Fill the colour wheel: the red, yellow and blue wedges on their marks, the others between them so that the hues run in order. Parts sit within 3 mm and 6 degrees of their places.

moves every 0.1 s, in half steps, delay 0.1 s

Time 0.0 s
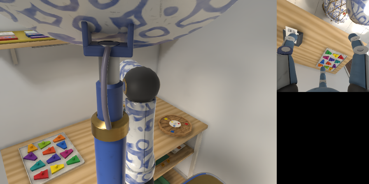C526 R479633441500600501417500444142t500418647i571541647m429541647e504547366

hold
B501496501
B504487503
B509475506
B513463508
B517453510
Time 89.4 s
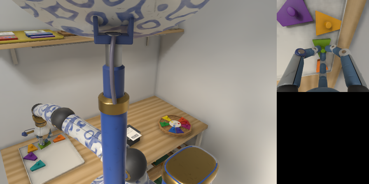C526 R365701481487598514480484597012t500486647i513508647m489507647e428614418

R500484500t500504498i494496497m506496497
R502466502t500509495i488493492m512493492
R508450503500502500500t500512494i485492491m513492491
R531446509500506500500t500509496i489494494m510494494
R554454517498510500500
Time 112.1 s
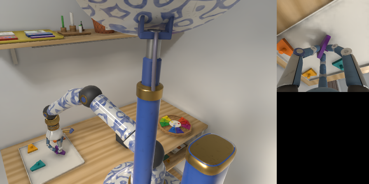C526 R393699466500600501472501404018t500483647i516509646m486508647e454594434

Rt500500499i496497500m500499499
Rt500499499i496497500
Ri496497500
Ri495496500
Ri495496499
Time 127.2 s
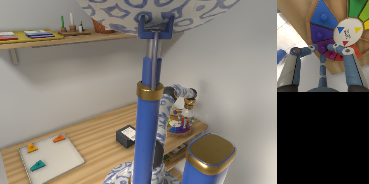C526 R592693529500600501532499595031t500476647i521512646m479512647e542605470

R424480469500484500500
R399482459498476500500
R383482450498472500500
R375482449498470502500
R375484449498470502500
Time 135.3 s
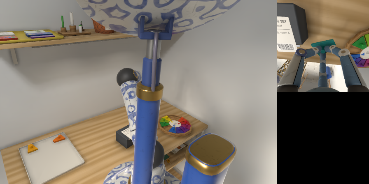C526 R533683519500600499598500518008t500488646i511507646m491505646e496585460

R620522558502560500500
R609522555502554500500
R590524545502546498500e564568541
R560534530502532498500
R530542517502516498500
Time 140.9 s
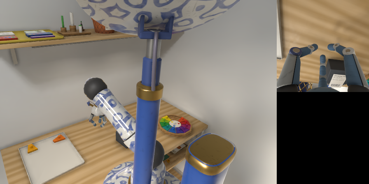C526 R438684508494599509588501548032t500476647i521512646m479512647e457587430

R367516472504474501500e459548481
R366518474506474501500e460556485
R366520474506474501500e464562494
R370522474506474501500e467570503
R382528478504478501500e476580510
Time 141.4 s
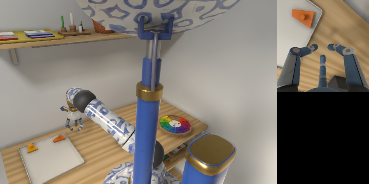C526 R402689501493599512574497567032t500476647i521512646m479512647e447603428

R398532481504480503500
R435530489504486503500
R468524497
R488512500500498502500
hold
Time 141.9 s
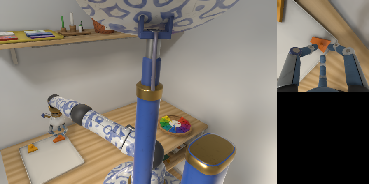C526 R383696497492599513565495576032t500476647i521512646m479512647e444618432

hold
hold
hold
hold
R500512500t500503500i498499500m503499500
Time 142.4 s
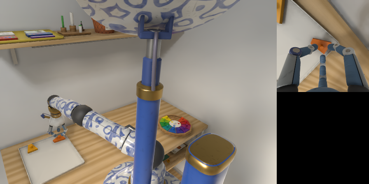C526 R383696497491599513565496576032t500476647i521512646m479512647e444618432

R500524500t500505500i496498500m505498500
R500528500t500505500m505497500
R502522500t500505500i496498500m505497500
R502512500t500505500i496498500m505497500
Rt500505500i496498500m505497500
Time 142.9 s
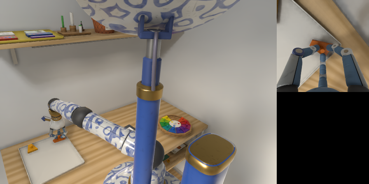C526 R383702497491599513565496576019t500483647i516509647m485509647e444621432

Rt500505500i496498500m505497500
R500500500t500505500i496497500m505497500
Rt500505500i496497500m505497500
Rt500501499i498499499m503498498
R500494500t500505497i492496496m508495495
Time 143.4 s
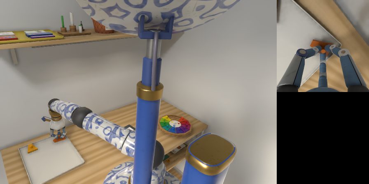C526 R383702497491599513565496576011t500487647i513507647m489506648e444621432

R500486500t500510494i486492491m514492490
R502466500t500513493i484491490m517490489
R510450504
R531446509t500508496i490494494m511494494
R554452515500498500500
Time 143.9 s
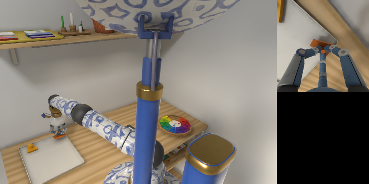C526 R388691498491599513565496576009t500488646i512507646m490505646e445613431

R572468518500496500500t500509496i489494494m512494493
R578484521498494498500
R558496516t500510495i488493493m513493492
R535500510t500508496i489494494m511494493
R514500502e499498494
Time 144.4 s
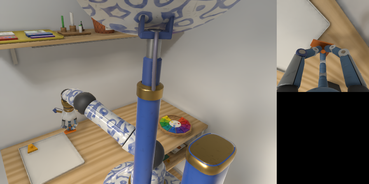C526 R402688502491599512562496578009t500488646i512507646m490506646e449600430

hold
R500500500
Ri490494494
B500499500
B500492500
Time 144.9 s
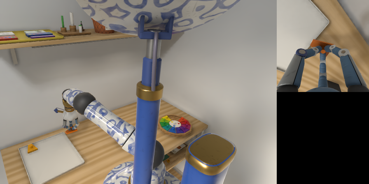C526 R402688502491599512562496578009t500488646i512507646m490506646e449600429

B500478500
B500464500
B499455500
B499453500
B500457500
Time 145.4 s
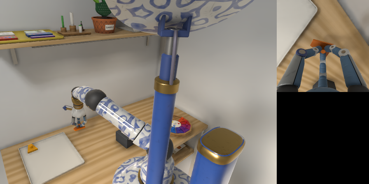C526 R419688516491599512562496578009t500488646i512507646m490506646e463600441

B500468500
B500483500
hold
hold
hold
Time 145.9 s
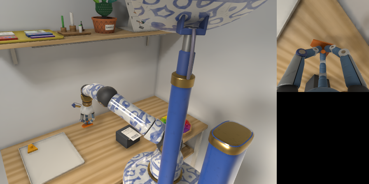C526 R423688520491599512562496578009t500488646i512507646m490506646e470600447

hold
hold
hold
R508500501
R521500506
R552498515500498500500
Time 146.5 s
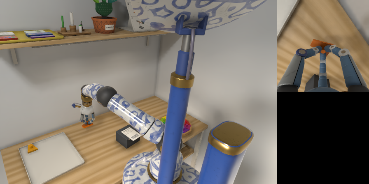C526 R426689521491599512562496578009t500488646i512507646m490506646e470599447

R583498524500494500500
R610498532498494500500
R622498536498494498500
R630500538498492498500t500510495i488493493m512493493
R630500536498492498500t500509495i490493494m511494494
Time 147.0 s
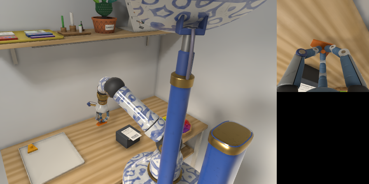C526 R454688529491599511557496582009t500488646i512507646m490506646e480588453

R632500538498494498500e547476534
R630498538500494498500t500510495i488493493m512493493e549482536
R630498538500494500500t500509496i490494494m511494494e554484539
R630500538498492500500
R630500538498492498500
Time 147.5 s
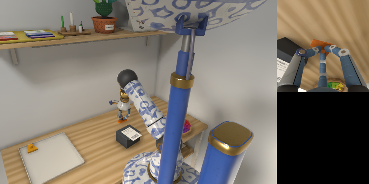C526 R492688539491599509551497586009t500488646i512507646m490506646e495583463

R632500538498494498500
R630498538500494498500
R628498537500494498500
R630500538500494498500
R631500540498492498500
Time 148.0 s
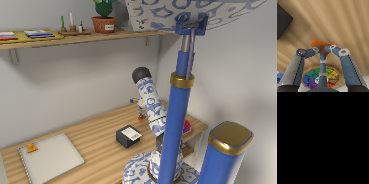C526 R524688548492599508547497588009t500488646i512507646m490506646e512584475

R631500540500492498500
R628500537500494500500e570534540
R630498538500494500500e572542540
R630500538500494498500
R632500538500494498500
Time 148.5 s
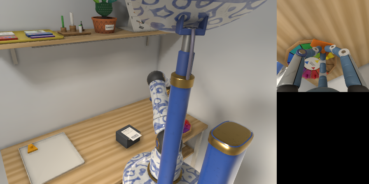C526 R562688559492600506540497592009t500488646i512507646m490506646e532594486

R628500537500492500500
R616502533500494500500t500509495i489493494m511493494
R597508528500496498500t500511495i487492493m513492493
R564524519502496498500t500512494i486491492m515491491
R533538511t500512493i485491491
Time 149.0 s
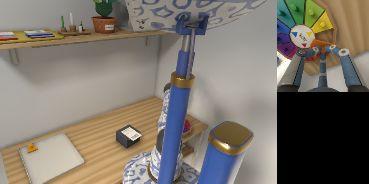C526 R586691566492600505536498593008t500488646i512507646m490506647e555613491

R511534506t500510494i487492493m513492492
R502522502t500508496i490493495m511493494
R500510502
Rm511494494
Ri489494494
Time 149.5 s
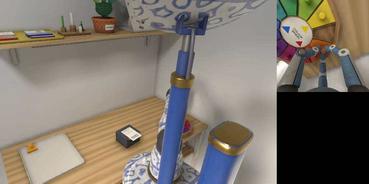C526 R588696567493600506535497593009t500488646i512507646m490506647e557617492

hold
hold
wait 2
R500502498
R500504498500496500500
R500506498
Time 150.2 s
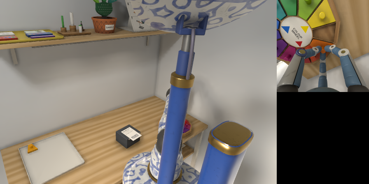C526 R588697566493600506534497594009t500488646i512507646m490506647e557617492

R500510498
R498512500
R498510500
R500508500
hold
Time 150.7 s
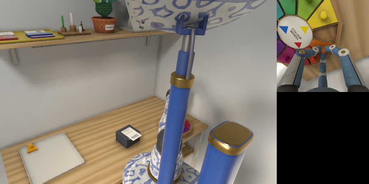C526 R588700566492600506534497594009t500488646i512507646m490506647e557618492

hold
Rt500508496i491494495m509495495
R500498500t500503498i496498498m504498498
Rt500499500i501500500m499500500
Rt500499500i501501500m499501500
Rt500498500i501501500m499501500
R500498500t500498500i502501500m498501500
R500492500t500495500i504502500m495503500
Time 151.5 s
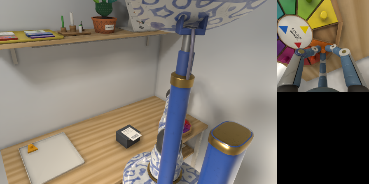C526 R588699566492600506534497594014t500485646i514508647m488507647e557618492

R500484500t500491500i508505500m491505500
R498472500i506504500
R492464499
R469472491t500498500
R442486484
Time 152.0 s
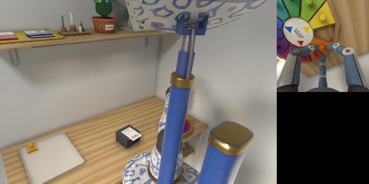C526 R585693566492600506534497594031t500476646i521512647m479512647e554612491

R413496477
R390498470500500502500e409438485
R376498465
R376498465
R374500465
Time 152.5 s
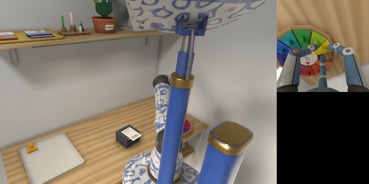C526 R556692558492599507534497594032t500476646i521512647m479512647e532596486

R374500465
R374500465500500502500
R374500465
R374498465
R374498465e431486464
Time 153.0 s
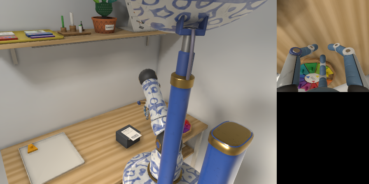C526 R523692549491599507534497594032t500476646i521512647m479512647e513587477

R374500465500500502500e433490463
R374500465e439494464
R376500467e441500464
R376500467
R374500465502500502500
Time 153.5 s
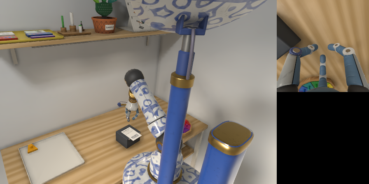C526 R485692539490599507534497594032t500476646i521512647m479512647e496586467

R376498465
R374498467
R374500467
R374502465500500502500
R374500465
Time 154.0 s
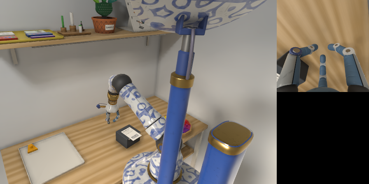C526 R454692531489599508534496594032t500476646i521512647m479512647e483591458

R374500467502500502500
R376500467e454548474
R376500467502500502500e457556479
R378500468
R389502471
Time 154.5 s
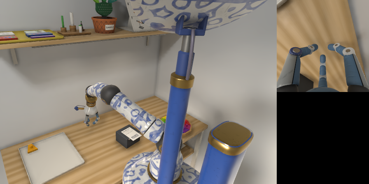C526 R421692522489599509535496594032t500476646i521512647m479512647e471605452

R409506477
R442510484
R471510493
R490506498
R498502502
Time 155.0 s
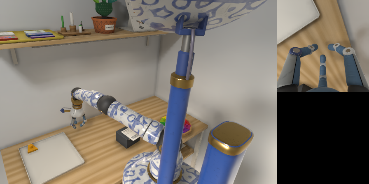C526 R407694518488599509534496594032t500476646i521512647m479512647e469617454

hold
hold
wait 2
B500504500
B500512500
B500520500
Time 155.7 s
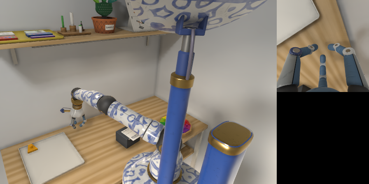C526 R405694517487599509534496594032t500476646i521512647m479512647e467616453

B500528500
B500535500
B501541500
B501545501
B500550501
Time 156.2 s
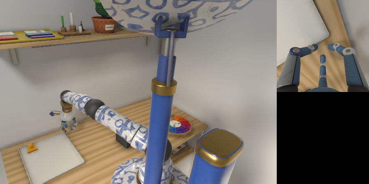C526 R390694505488599509534496594032t500476646i521512647m479512647e452616441

B500552500
B500553500
B500552501
B500551501
B501548500
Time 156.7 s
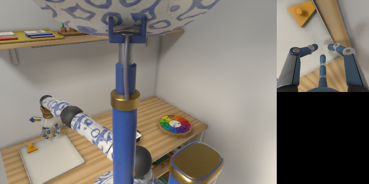C526 R368694486488599509534496594032t500476646i521512647m479512647e431616423

B501544500
B500538500
B500532501
B500525500
B500516500
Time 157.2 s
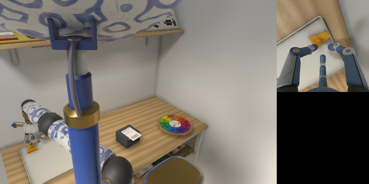C526 R353695473488599509534496594032t500476646i521512647m479512647e416616410

B500508500
hold
hold
hold
hold
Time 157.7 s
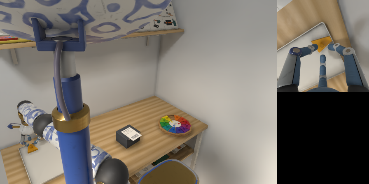C526 R352694473488599509534496594032t500476646i521512647m479512647e414616409

R496516499t500501500i499499500m502499499
R494530499500502500500t500505500i496497500m505497499
R496536499m505497500
R498530500t500505500i495497500m504498500
R500518500t500505500i495498500m504498500
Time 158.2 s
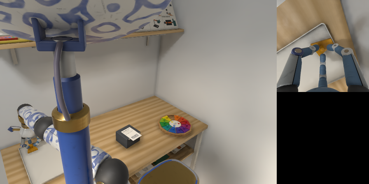C526 R351701473488599509535496594022t500481646i517510647m484509647e414621410

Rt500504500i495498500m505497500
Rt500505500i495497500
Rt500505500i495497500m504497500
Rt500505500i495497500m505497500
R500498500t500501500i498499499m502499499
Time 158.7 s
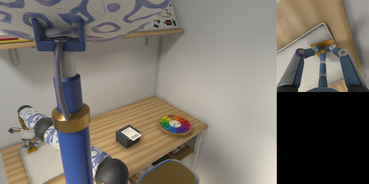C526 R351702473488599509535496594011t500487647i512507648m488507647e414622410

R500494500t500505497i492495495m507496495
R500486500t500510494i486492491m513493491
R502466500t500513492i483490489m517491489
R508448501500496500500m516491490
R531446509502486500500t500512494m515491491
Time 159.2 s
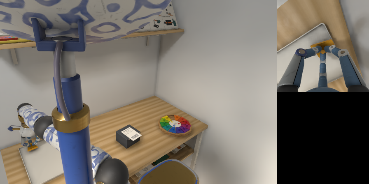C526 R352695473487599509534496594008t500488646i510507646m490506646e414617409

R556452516502476500500t500510496i487491492m513492493
R574468519500468498500t500508496i489493493m510494494
R578486521501464496500t500510495i488492492m512493493
R560496516500472498500t500511494i486491491m514492492
R535498510500484498500t500512493i485491490m515491490
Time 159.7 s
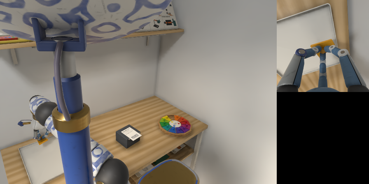C526 R369688478486599506507494600008t500487646i510506646m490506646e420600409

R514500502m515491491
Rt500512494
hold
Rt500508496i490493494m510494494
hold
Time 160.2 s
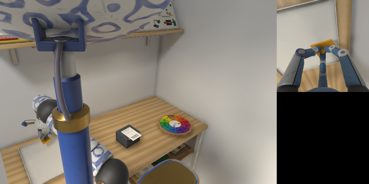C526 R370688478487599506506494600008t500487646i510506646m490506646e421599410

Rt500509496 B500495500
B500486500
B500475500
R504498503 B500466500
B499458500
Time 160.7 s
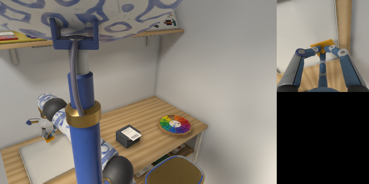C526 R377688484487599506506494600009t500487646i511506646m490506646e428600416

B499451500
B499446500
B500442500
B500439500
B500438500
